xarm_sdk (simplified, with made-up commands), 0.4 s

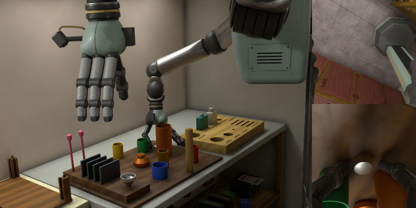R 480 -419 32, -5 28 -96, -100 5 7, 40, tips 0 -30 145, 23 103 129, 0 28 147, -23 101 131. L 334 449 432, 0 0 -100, 0 -100 0, 126, tips 0 76 145, 23 -74 147, 0 -74 147, -23 -74 147. Base. Camera 70 1122 599, 25 -94 -24, -97 -24 -5
right.set_servo_cartesian([480.2, -418.8, 32.4, 175.7, 16.2, -94.3])
right.set_gripper_position(269)
right.move_thumb(0.0, -29.7, 144.7)
right.move_index(23.0, 103.0, 128.8)
right.move_middle(0.0, 28.0, 146.9)
right.move_ring(-23.0, 101.1, 130.6)
left.set_servo_cartesian([333.8, 449.1, 432.4, 179.9, 0.1, 0.0])
left.set_gripper_position(850)
left.move_thumb(0.0, 75.7, 144.9)
left.move_index(23.0, -74.1, 146.5)
left.move_middle(0.0, -74.1, 146.5)
left.move_ring(-23.0, -74.1, 146.5)
base.move(0.0, 0.0, 0.0)

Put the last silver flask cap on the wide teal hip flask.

right.set_servo_cartesian([480.7, -419.8, 32.5, 175.7, 16.2, -94.3])
right.set_gripper_position(238)
right.move_thumb(0.0, -26.7, 144.7)
right.move_index(23.0, 103.1, 128.7)
right.move_middle(0.0, 24.0, 146.9)
right.move_ring(-23.0, 102.9, 129.1)
left.set_servo_cartesian([333.8, 449.2, 432.4, 179.9, 0.1, 0.0])
